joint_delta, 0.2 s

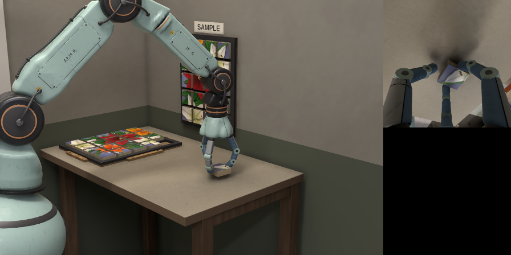R joints 18 30 95 5 46 74, 478 -159 31, 0 1 -100, -9 -100 -1, 50, tips 0 -30 145, 31 15 146, -31 15 146. Torso joints 208. Base. Camera -568 -1232 542, 64 72 -26, 75 -67 -1

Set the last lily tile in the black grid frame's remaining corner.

R484476489499537412485t500500500i494499499m507498498
